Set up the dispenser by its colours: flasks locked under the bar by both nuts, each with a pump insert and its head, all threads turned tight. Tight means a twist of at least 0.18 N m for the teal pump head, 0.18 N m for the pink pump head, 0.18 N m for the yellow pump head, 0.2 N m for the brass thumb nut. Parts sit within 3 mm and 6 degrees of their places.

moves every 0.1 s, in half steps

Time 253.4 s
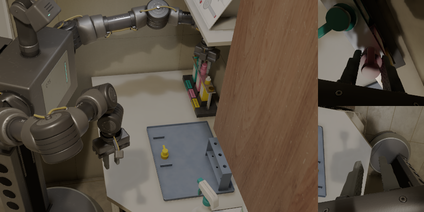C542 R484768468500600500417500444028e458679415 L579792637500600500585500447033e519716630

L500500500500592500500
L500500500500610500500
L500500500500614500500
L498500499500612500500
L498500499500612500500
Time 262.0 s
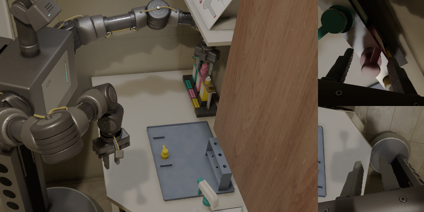C542 R484768468500600500417500444028e458679415 L580793637500600500582500442058e519717630

L499500502500500500460
L498500499500502500463
hold
hold
hold
hold
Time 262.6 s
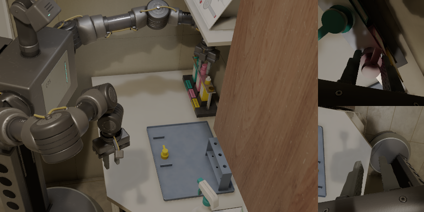C542 R484767468500600500417500444028e458679415 L579793637500600500582500442032e519717631

L500500500500544500500
L500500500500590500500e494480510
L500500500500610500500
L500500500500612500500
L500500500500610500500
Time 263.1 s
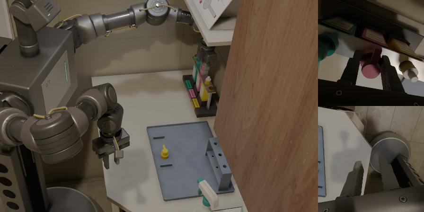C542 R484767468500600500417500444028e458679415 L579793637500600500522500402032e518713632

L500500500500610500500
L498500499500612500500e498494503
L498500499500610500500
L500500500500610500500e501500498
L500500500500612500500e502506497
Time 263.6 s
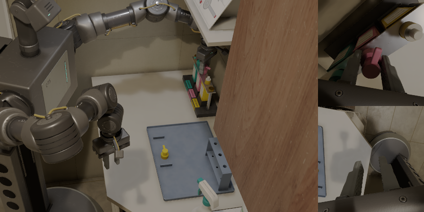C542 R484767468500600500417500444028e458679415 L579793637500600500429500430032e517711633

L498500499500612500500
L498500499500610500500e500500500
L498500499500610500500
L500500500500612500500e502502497
L500500500500610500500e503504495
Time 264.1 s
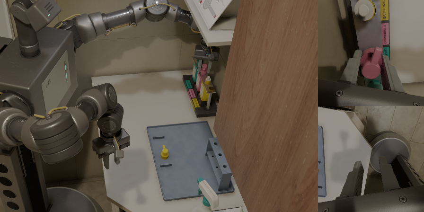C542 R484767468500600500417500444028e458679415 L579793637500600500401500515032e517711633

L500500500500604500540e503504495
L498500499500566500500
L498500499500524500500
hold
L500498500500500500500
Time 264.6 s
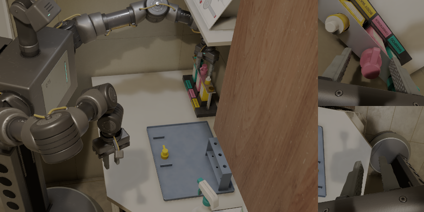C542 R484767468500600500417500444028e458679415 L579793637500600500427500568072e518711632

hold
L500498500500492500500
L500492500500452500500
L500486500500410500500
L500490500500390500500
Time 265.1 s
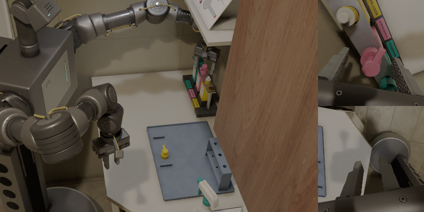C542 R484768468500600500417500444028e458679415 L580792637500600500408500540072e518712632

L500496500500388500500e503508495
L497500501500386500500
L498500499500386500500e501502498
L497500501500384500500e500498500
L500498500500386500500e500498500
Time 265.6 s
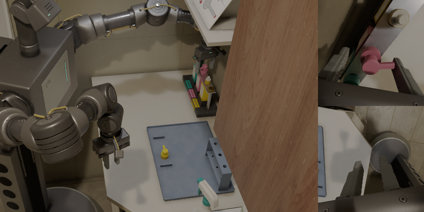C542 R484767468500600500417500444028e458679415 L579791637500600500420500440072e518713632

L500500500500384500500e499498502
L500500500500384500500e500500500
L500502500500386500500e501504498
L500506500500386500500e502506497
L498508499500386500500e501508503
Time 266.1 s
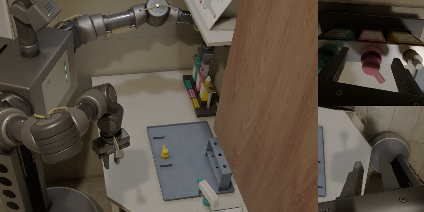C542 R484768468500600500417500444028e458679415 L579792637500600500513500401072e519714631

L498508499498392499460e500510504
L500508500498432499460e501510498
L500504500500474500460
L500500500500496500460
L500498500500500500460
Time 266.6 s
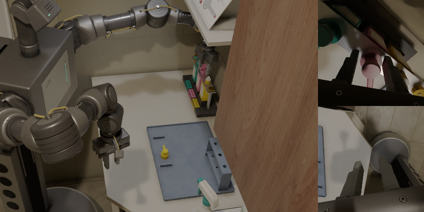C542 R484767468500600500417500444028e458679415 L579793637500600500561500421034e519716631

L500498500500502500466
hold
hold
L500500500500546500500
L500500500500590500500
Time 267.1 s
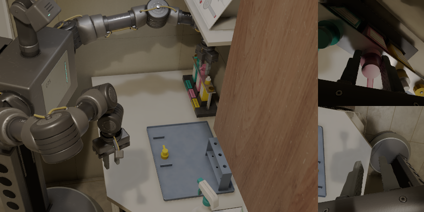C542 R484767468500600500417500444028e458679415 L579793637500600500558500418033e519715631

L500498500500610500500
L500498500500602500500
L500498500500566500500
L498498499
L498498499500506500500
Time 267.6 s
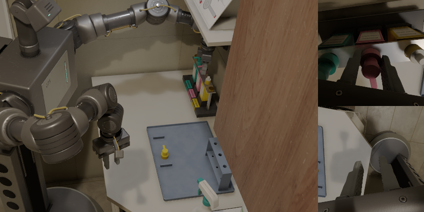C542 R484768468500600500417500444028e458679415 L580793637500600500484500401033e518713632

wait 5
L498496499
hold
hold
L497496498500502500522
hold
hold
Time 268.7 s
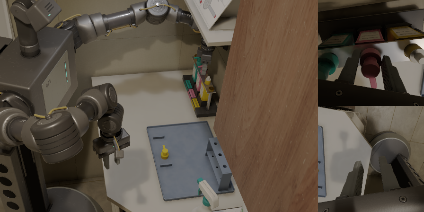C542 R485768468500600500417500444028e458679415 L579793637500600500484500401036e518712632

L498498499500502500500
L500500500
hold
L499492502
L496474502
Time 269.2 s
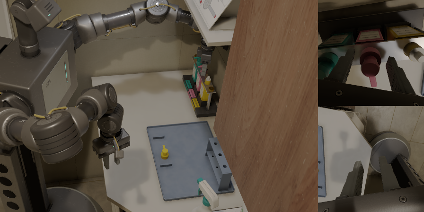C542 R484768468500600500417500444028e458679415 L579792637500600500483500401054e518712632

L486468501e486468519
L467476496
L449486488
L436496475
L432504454500506500500
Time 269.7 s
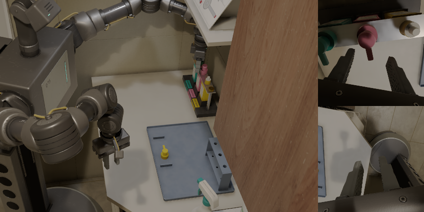C542 R484768468500600500417500444028e458679415 L569787634500600500483500401054e510704645

L436512428500518500500
L445518403499526502500e495494504
L454524383499528502500
L461528376499528502500
L463532369499530502500
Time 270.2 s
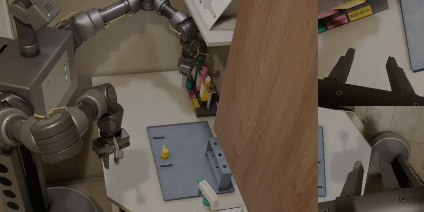C542 R484768468500600500417500444028e458679415 L556792612501600500465501406054e510704645

L462534371499528502500e535510435
L463536369500528500500e536508421
L462536367500528500500e536510410
L460538366499528502500e534518406
L461540368499528502500e530524401
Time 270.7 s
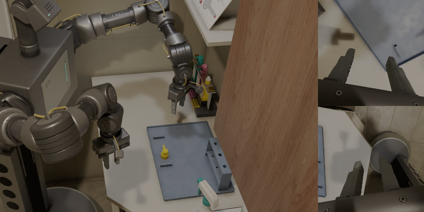C542 R484767468500600500417500444028e458679416 L545802573500600501440501420054e520708623

L463542369498530499500e524526395
L463542377498528499500e517530391
L464544382500528500500e510532391
L469546397500528500500e504532402
L477546423500528500500e499528425
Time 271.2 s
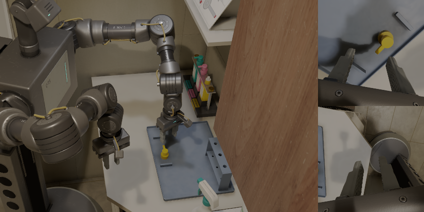C542 R484768468500600500417500444028e458679416 L536814541500600501421500439054e524716594

L486534454498522499500
L494516482
hold
hold
hold
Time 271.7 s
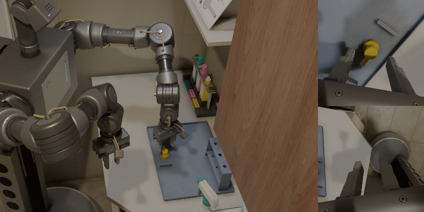C542 R484767468500600500417500444028e458679416 L534818535501600500415500447054e524719588

hold
hold
L502500501
hold
L501502503
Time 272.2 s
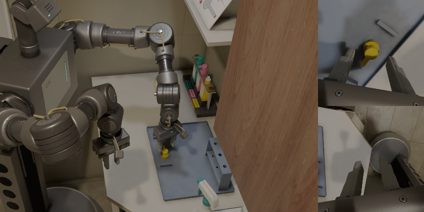C542 R484768468500600500417500444028e458680415 L534818535501600500415500447054e524719588

hold
L500500500
L500502500
L500522500500502500500
L499544502
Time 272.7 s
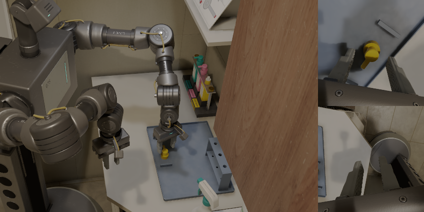C542 R484767468500600500417500444028e458680415 L534822535500600500415500447054e524720587

L499552502
L500546500
L498534499
L500524500
L500512500500500500500
